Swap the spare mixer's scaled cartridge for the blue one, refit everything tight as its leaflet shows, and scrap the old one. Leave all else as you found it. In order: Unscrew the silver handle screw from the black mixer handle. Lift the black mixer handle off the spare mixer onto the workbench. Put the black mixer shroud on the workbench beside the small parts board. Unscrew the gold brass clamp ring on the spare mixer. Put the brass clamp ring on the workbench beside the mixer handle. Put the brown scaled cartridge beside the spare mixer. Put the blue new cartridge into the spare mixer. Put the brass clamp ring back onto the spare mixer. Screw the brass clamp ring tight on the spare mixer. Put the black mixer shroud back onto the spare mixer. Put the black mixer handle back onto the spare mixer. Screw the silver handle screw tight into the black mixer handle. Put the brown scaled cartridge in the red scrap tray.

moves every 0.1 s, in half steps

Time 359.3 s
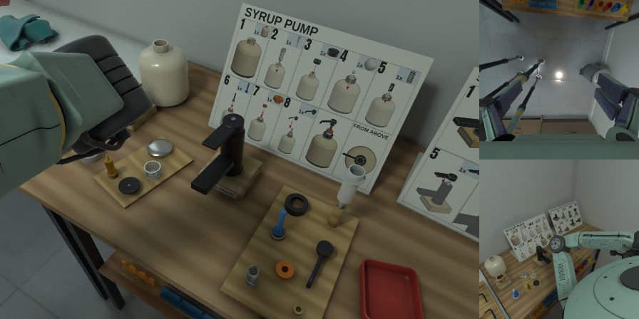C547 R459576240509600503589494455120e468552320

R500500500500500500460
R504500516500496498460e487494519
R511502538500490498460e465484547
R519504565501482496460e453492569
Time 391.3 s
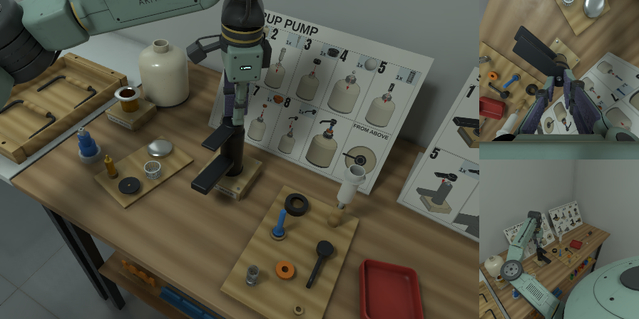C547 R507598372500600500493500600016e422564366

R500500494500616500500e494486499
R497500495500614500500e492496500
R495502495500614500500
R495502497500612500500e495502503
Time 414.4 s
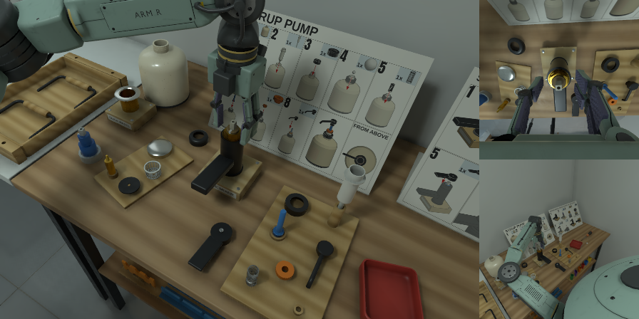C547 R506606372500600500584500446056e418564367

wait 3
R500500500500500500460
R500500500500500500460
R500502500500500500460
hold
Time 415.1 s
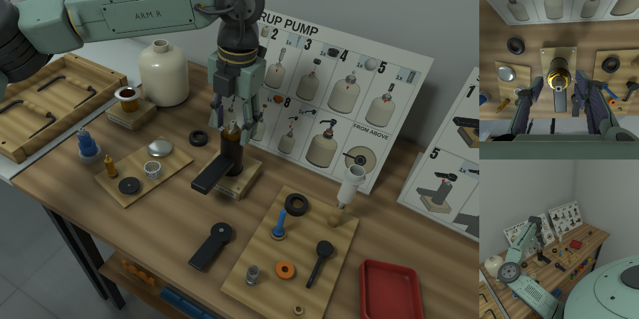C547 R506606372500600500584500446056e418564367

R500500500
hold
R500500500500500500460
R500500500500500500460
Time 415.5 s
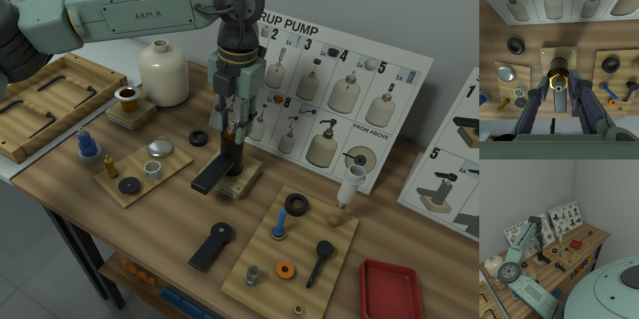C547 R506606372500600500584500447031e418564367

R500500500500500500465
hold
hold
hold
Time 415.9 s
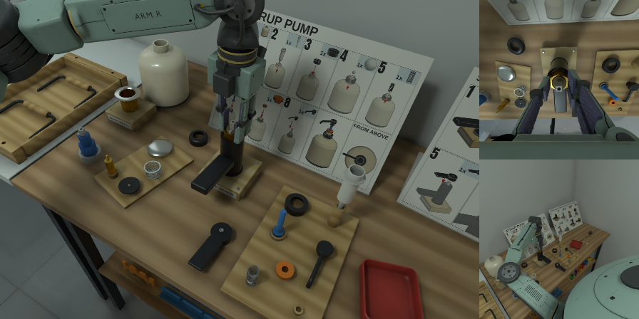C547 R506606372500600500585500447029e418564367

R500500500500482500500
R500500500500438500500e499490498
R500500500500402500500
R500500500500388500500e495482495
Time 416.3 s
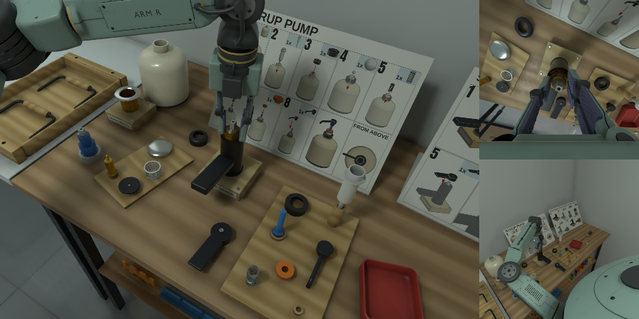C547 R506606372500600500600500497029e418563367

R500500500500386500500
R500500498500388500500e495480495
R500500498500386500500
R500500498500384500500e496478493
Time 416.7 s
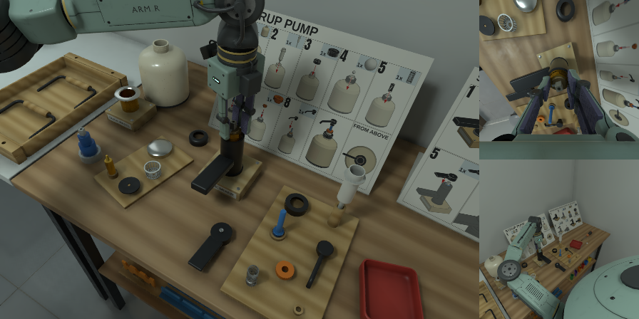C547 R506606372500600500568500574029e417559365

R502500500500388500500
R502500500500386500500
R502500500500386500500
R502500499500388500500
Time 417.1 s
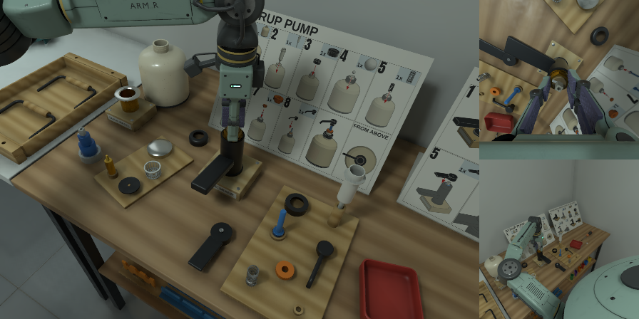C547 R506606372500600500488500599029e416556364

R502500499500386500500e500504502
R502500500500388500500
R502500500500388500500
R502500500500388500500e501504502
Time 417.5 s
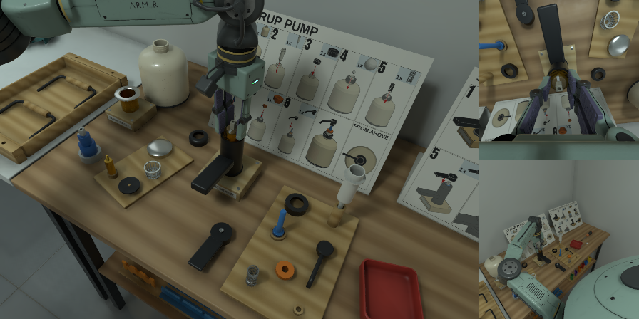C547 R506606372500600500417500555029e416555364

R502500500500386500500
R502500500500388500500
R502500500500386500500e504504501
R502500500500386500500
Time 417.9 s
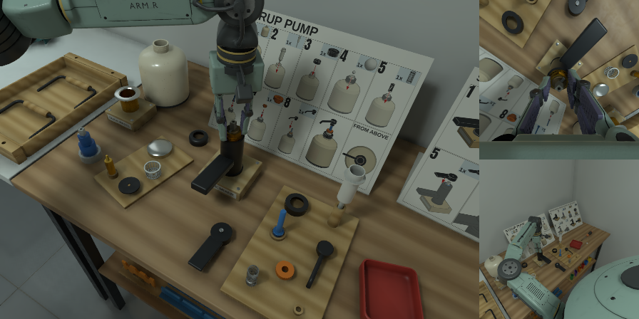C547 R506606372500600500404500473029e416556364

R502500500500388500500
R502500500500386500500e502502500
R502500500500406500500
R500500500500450500500
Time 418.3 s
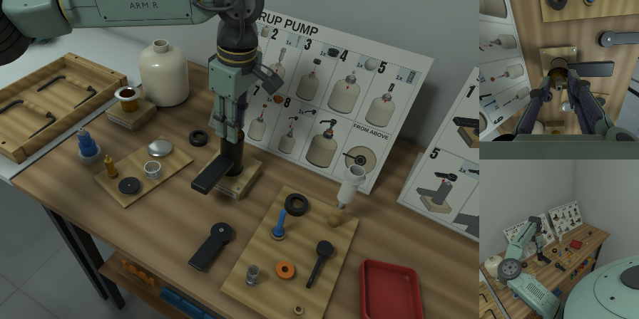C547 R506606372500600500448500415029e416555364

hold
hold
R502500500500500500514
hold
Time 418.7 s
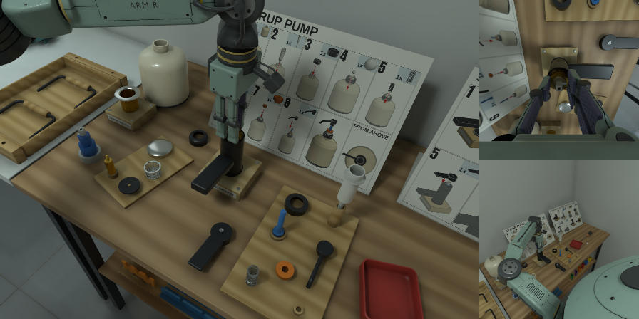C547 R506606372500600500450500414031e416555364

hold
hold
R498500500500504500500
R498500500500540500500
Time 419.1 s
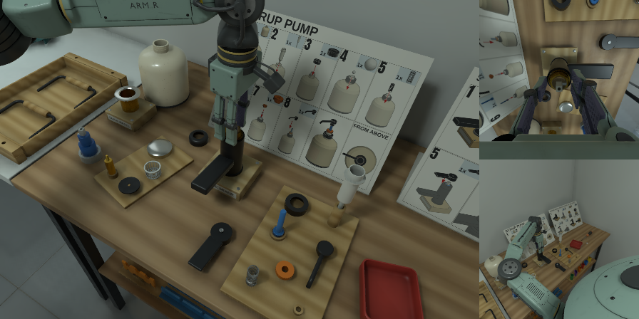C547 R506606372500600500445500416043e416555364

R500500500500584500500
R500500500500608500500
R500500500502614500500e504518507
R500500500502614500500
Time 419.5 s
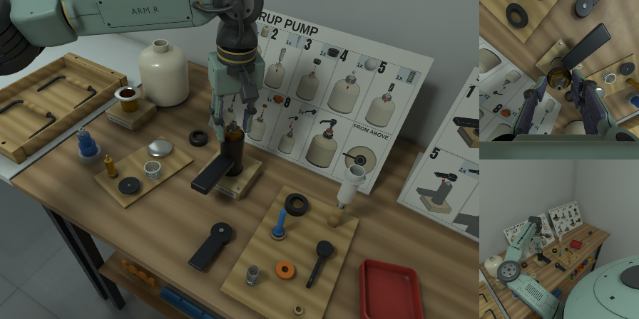C547 R506606372500600501402501482043e417560366

R500500500500614502500e505516503
R500502500500614502500
R500500500500614500500e503514505
R500500500500614500500
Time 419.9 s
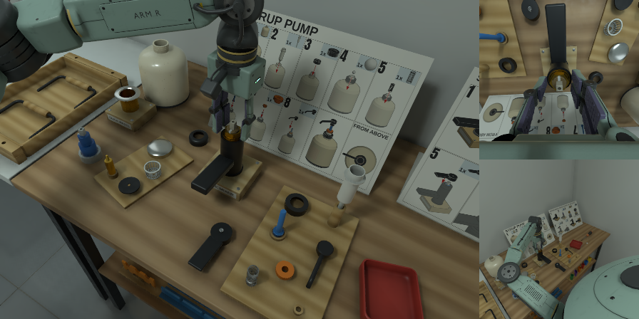C547 R506606372500600500423500563043e418564367

R500500500500616500500e505514503
R500500500500616500500
R500500500500614500500e503512503
R500500500500614500500e502502500
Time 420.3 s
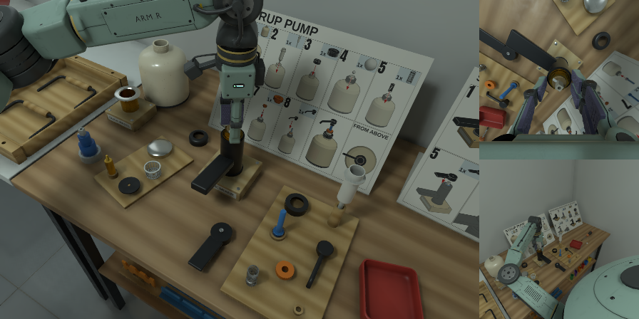C547 R506606372500600500500500600043e418567368

R500500500500614500500e499486498
R500500500500612500500e499490498
R500500500500614500500
R500502500500616500500e503514503
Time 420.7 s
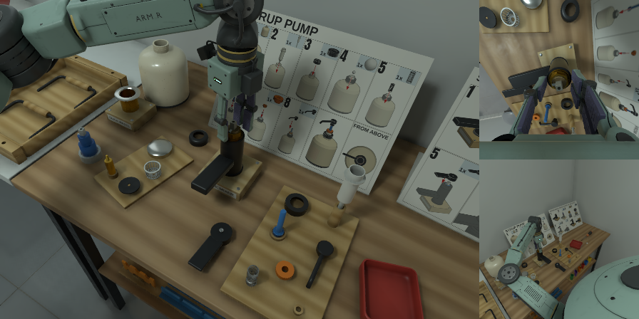C547 R506606372500600499576500565043e418567368

R500500500500614500500e498492500
R500500500500616500500e497484497
R500498500500616500500
R500500500500614500500e501510502
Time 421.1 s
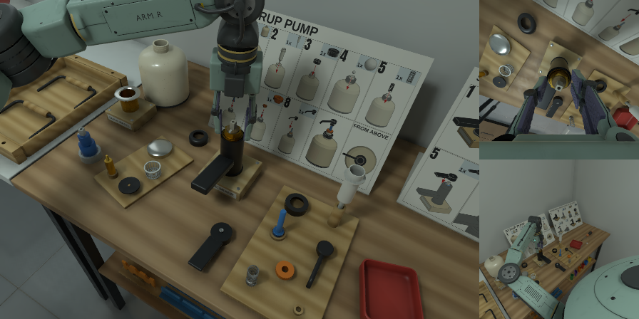C547 R506606372500600499599500483043e419567367

R500502500500614500500e500506502
R500500500500614498500e499486498
R500500500500610500500
R500498500500576500500e500500500
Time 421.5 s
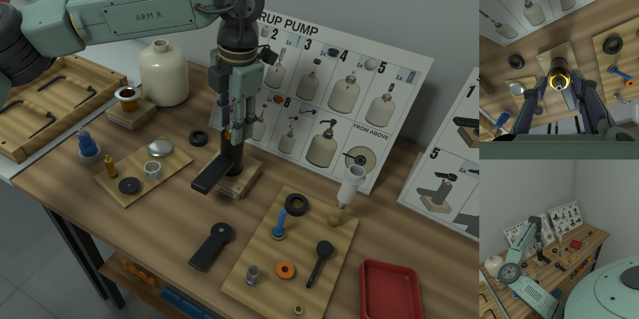C547 R506606372499600500555500416043e418566367

hold
R500500500500504500500
hold
R500500500500500500460
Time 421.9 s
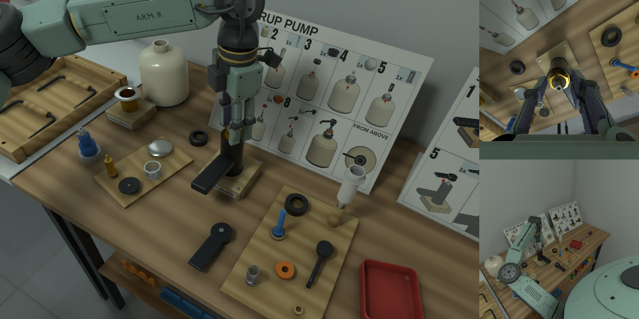C547 R506606372499600500549500413043e419566367

R500500500500500500460
R500500500500500500460
R500500500500500500463
hold
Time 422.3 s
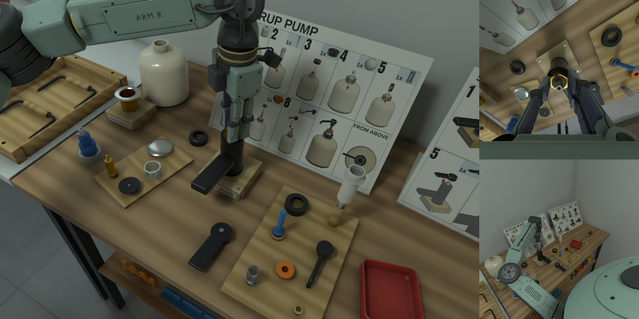C547 R506606372499600500549500413029e418566367

hold
R500500500500496500500
R500500500500460500500
R500500500500416500500e497488497
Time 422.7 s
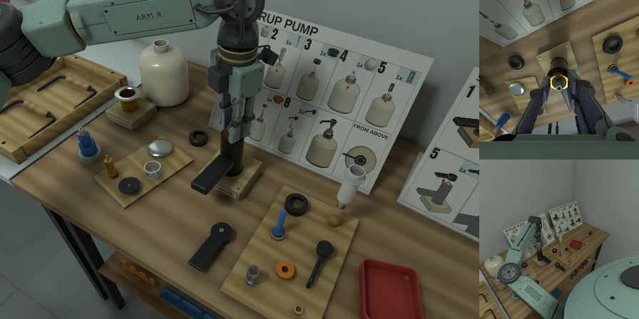C547 R506606372500600500567500426029e418566367

R500500500500392500500
R500500500500386500500e495482497
R500500500500386500500
R500500500500386500500e497482495
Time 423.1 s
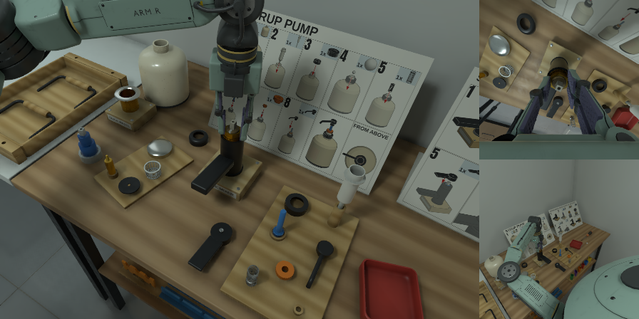C547 R506606372500600499600500503029e418563367

R500500500500388500500
R500500500500386500500e497478495
R500500500500386500500
R500500500500386500500e496478493
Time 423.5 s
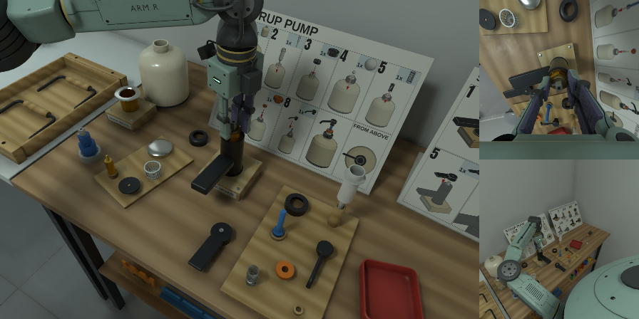C547 R506606372500600500562500578029e417558365

R500500500500386500500
R500500500500386500500
R502500500500386500500e502498499
R502500500500384500500
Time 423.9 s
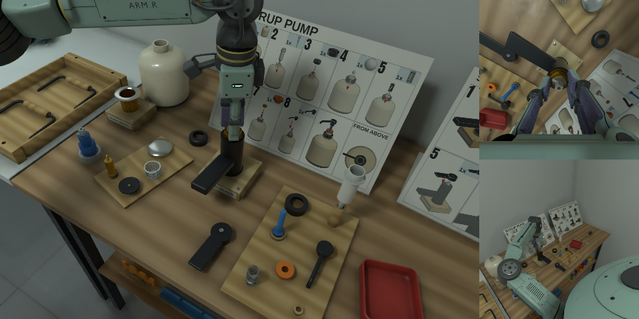C547 R506606372501600500480500598029e416556364

R502500500500384500500e504504501
R500500500500388500500
R500500500500384500500
R500500500500386500500e504502501
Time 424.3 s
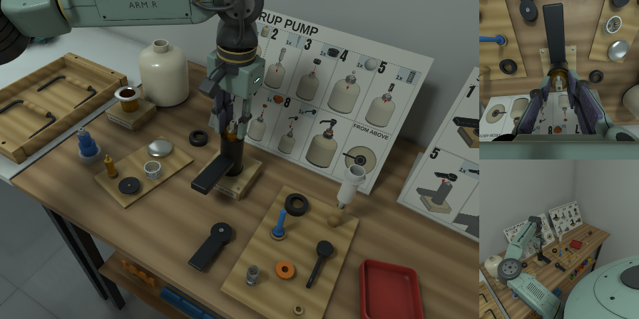C547 R506606372500600501412500548029e416555364

R502500500500384500500
R502500500500384500500
R500500500500386500500e501504502
R500500500500384500500
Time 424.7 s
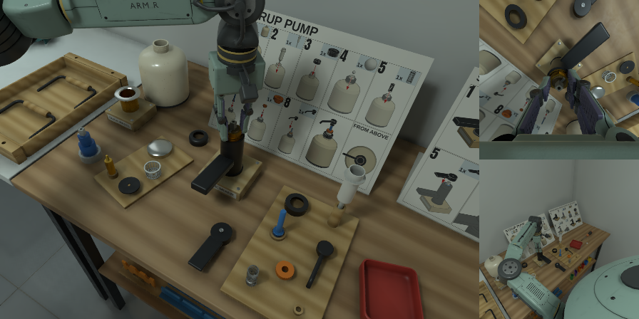C547 R506606372500600501407500463029e417556364

R500500500500386500500
R500500500500390500500e500502500
R500500500500424500500
R500500500500472500500
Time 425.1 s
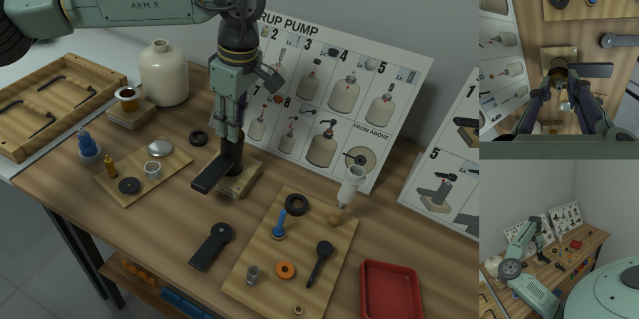C547 R506606372499600500449500414029e417556364

hold
hold
R500500500500500500514
hold
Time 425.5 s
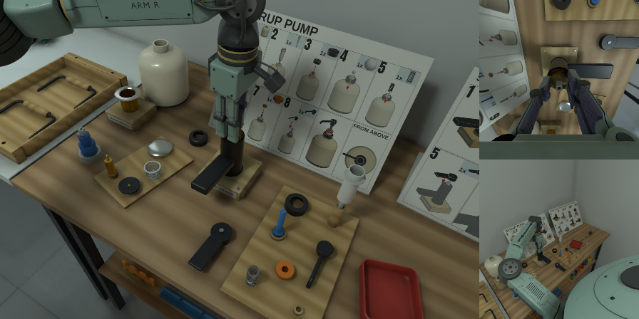C547 R506606372499600500450500414030e417556364

hold
hold
hold
hold
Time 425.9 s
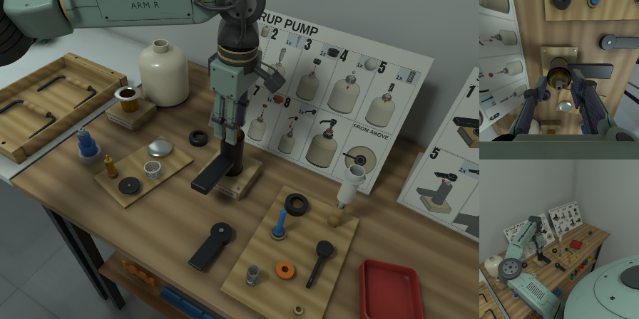C547 R506606372499600500450500414043e417556364

R500500500500518500500
R500500500500562500500
R500500500498600500500e500520508
R500500500500614500500
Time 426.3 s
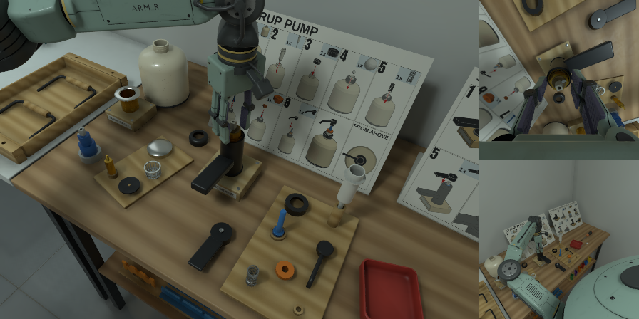C547 R506606372500600500413500451043e417558365

R500500500500614500500e502520507
R500502500500616500500
R502500500500614500500e503516505
R500500500500616500500
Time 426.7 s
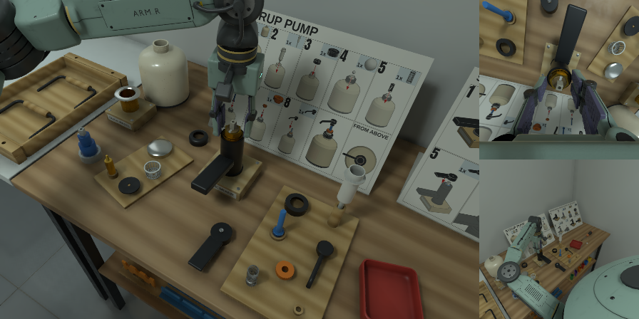C547 R506606372500600500407500537043e417563367

R500500500500614500500e503512503
R500502500500612500500
R500500500500612500500
R500500500500612500500e503512503
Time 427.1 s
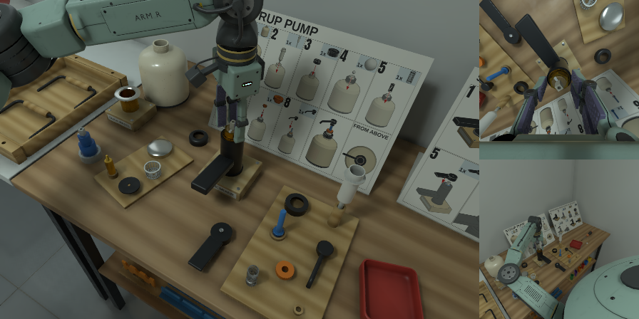C547 R506606372500600500467500595043e418567368

R500500500500614500500
R500500500502614500500e499488498
R500500500502614500500e497484497
R500498500500614500500
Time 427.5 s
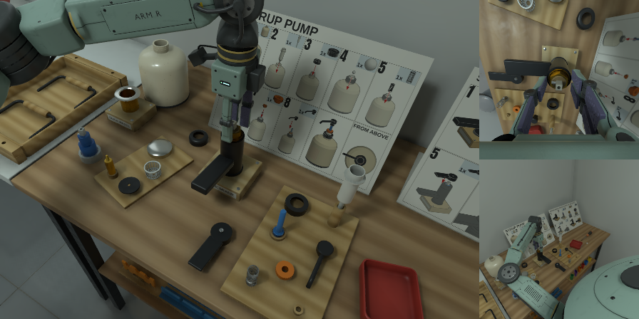C547 R506605372500600500552500586043e418566367

R500500500500616500500e503512503
R500502500500614500500e498496500
R500500500500614500500e497486497
R500498500500614500500
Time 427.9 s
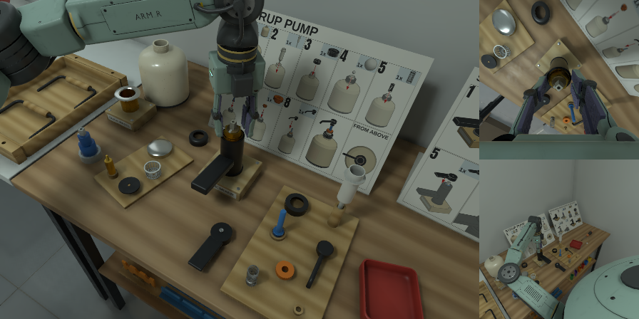C547 R506605372500600500599500516043e418566367

R500500500500614500500e504506501
R500502500500614500500
R500500500500612500500e499490498
R500500500500614500500e497484497
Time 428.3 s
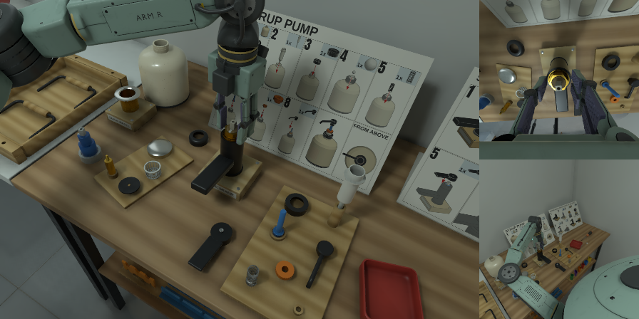C547 R506606372500600500576500434043e419566367

R500498500500594500500
R500500500500552500500
hold
hold
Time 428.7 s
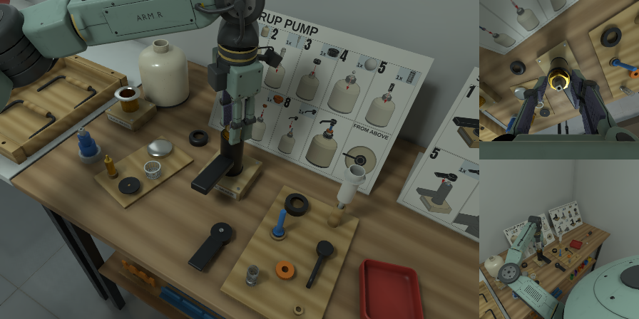C547 R506606372500600500549500413043e419567367

R500500500500498500460
R500500500500500500460
R500500500500500500460
R500500500500500500462
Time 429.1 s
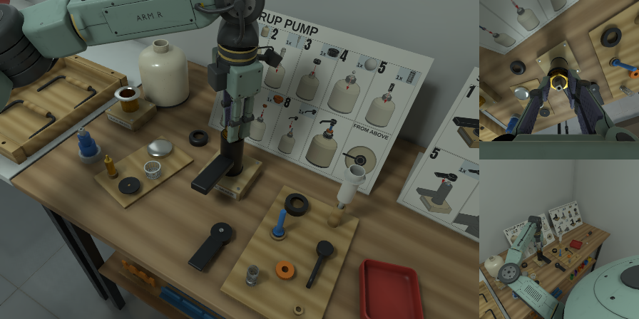C547 R506606372500600500549500413030e419567367

hold
hold
R500500500500496500500
R500500500500460500500e496490499
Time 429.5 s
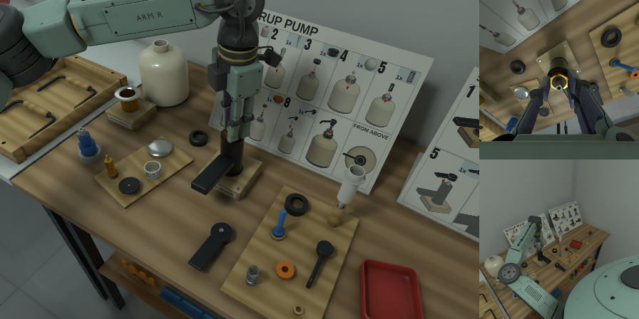C547 R506606372500600500553500415029e419567367

R500500500500414500500
R500500500500390500500e495482497
R500500498500388500500
R500500498500386500500e495482497
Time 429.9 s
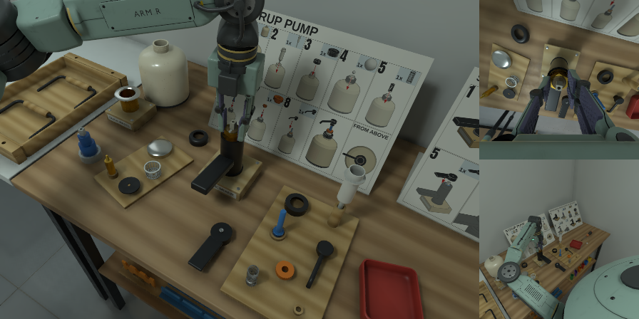C547 R506605372500600500598500480029e418564367

R500500498500386500500
R500500498500384500500e495480495
R500500498500386500500
R500500498500386500500e498480493
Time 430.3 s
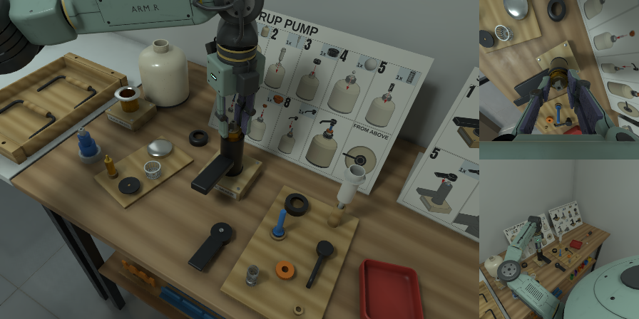C547 R506605372500600500578500563029e417560366

R500500498500384500500
R500500498500386500500e498476491
R500500498500386500500
R500500498500386500500e502500500
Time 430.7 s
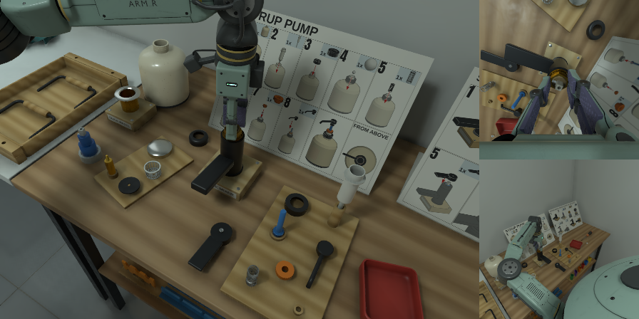C547 R506605372500600500503500600029e416555364

R502500499500384500500
R502500499500384500500e501506502
R502500500500384500500
R502500500500386500500
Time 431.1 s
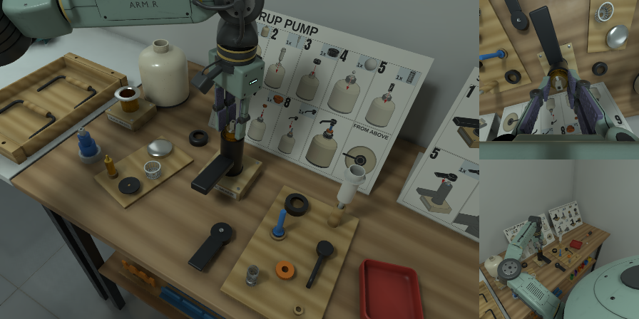C547 R506605372500600500425500566029e416556364

R502500500500384500500e502504500
R500500500500386500500
R500500500500388500500
R500500500500384500500e501502502
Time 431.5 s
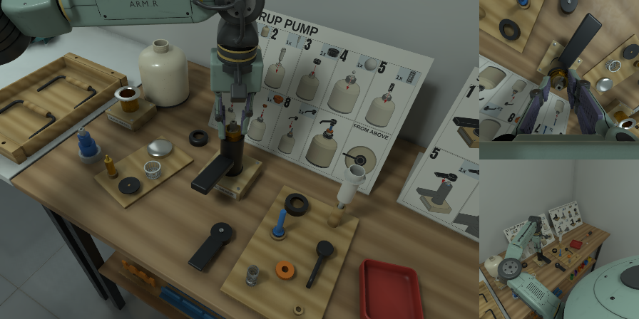C547 R506605372500600500401500484029e416555364

R500500500500386500500
R500500500500388500500
R500500500500390500500e500480492
R500500500500424500500
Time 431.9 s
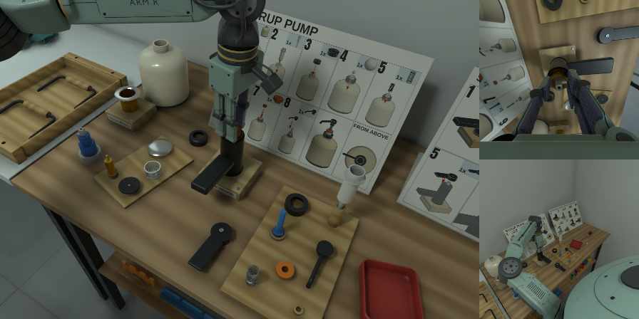C547 R506605372500600500444500417029e417553363

R500500500500470500500
hold
hold
R500500500500500500515
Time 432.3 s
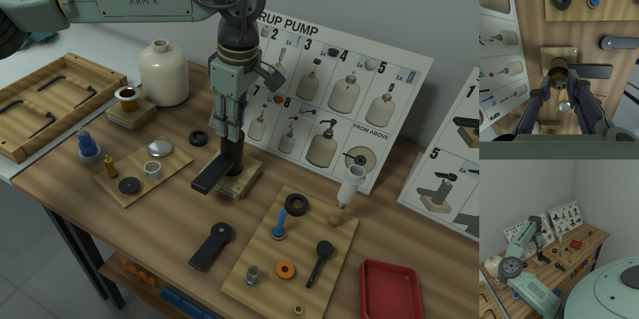C547 R506605372500600500450500413029e416553363

R500500500500500500514
hold
hold
R500500500500504500500
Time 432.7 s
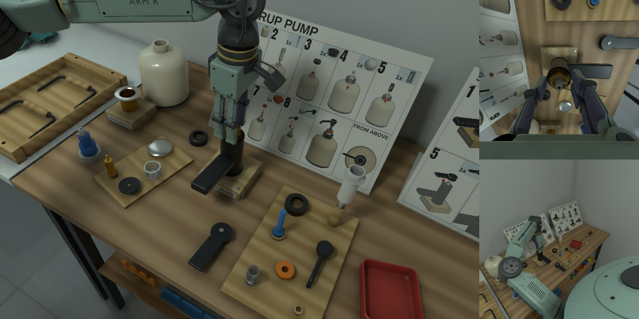C547 R506605372500600500450500414043e416553363

R500500500500540500500
R500500500500586500500e500516506
R500502500500608500500
R500500500500612500500e502520509
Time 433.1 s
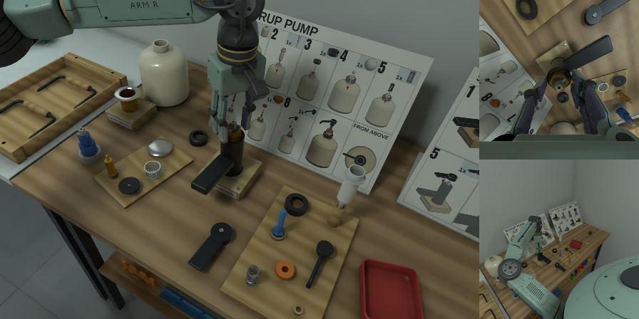C547 R506605372500600500408500461043e417556364

R500500500500614500500
R500500500500614500500e502518507
R500502500500614500500
R500500500500614500500e503516505
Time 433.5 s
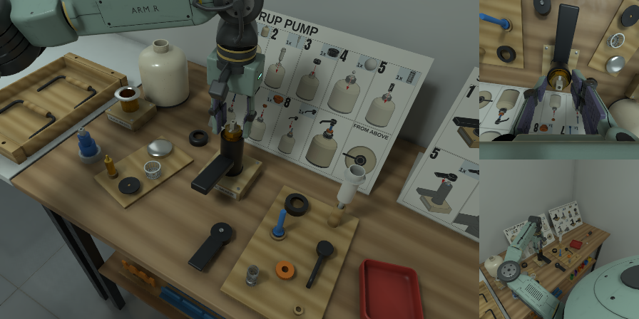C547 R506605372500600500411500546043e417561366

R500500500500612500500
R500500500500614500500e505516505
R500500500500614500500
R500500500502614500500e505514503
